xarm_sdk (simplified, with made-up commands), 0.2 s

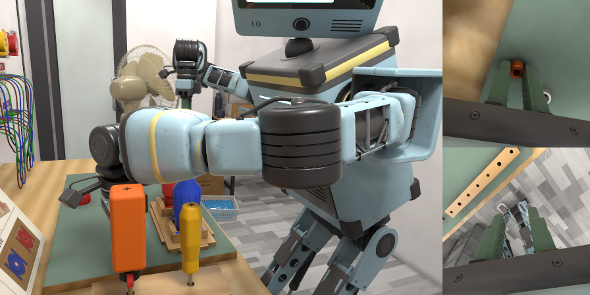R 313 -296 212, 0 0 -100, -46 -89 0, 31. L 556 160 37, -1 0 -100, 17 -99 -1, 17. Base. Camera 593 705 383, -37 -90 -25, -93 37 5
right.set_servo_cartesian([312.6, -295.7, 212.4, 179.8, 0.2, -27.7])
right.set_gripper_position(237)
left.set_servo_cartesian([556.3, 159.8, 37.4, -179.6, 0.5, 9.7])
left.set_gripper_position(130)
base.move(0.0, 0.0, 0.0)

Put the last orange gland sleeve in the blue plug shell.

left.set_servo_cartesian([555.8, 160.0, 42.9, -179.7, 0.5, 9.7])
left.set_gripper_position(112)
